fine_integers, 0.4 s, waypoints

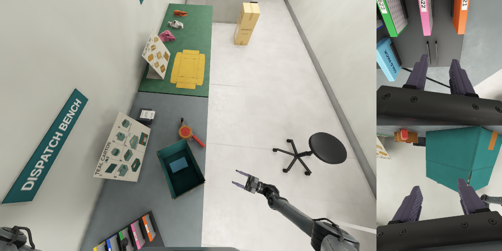R 279 -305 130, 41 91 -7, -89 38 -25, 64. L -93 232 161, -14 -8 -99, 29 -96 4, 40. Base. Head 0 64. Camera 222 0 1004, 44 0 -90, 0 -100 0
27853,-30531,13000,-10849,12860,6766,6426,-9348,23179,16128,30399,4508,-2400,3980,0,0,0,-12,11202

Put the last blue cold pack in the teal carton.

27871,-30512,12987,-10840,12856,6760,6426,-19081,28895,14024,29979,8410,-1323,4280,-7,-11,3,-15,11202
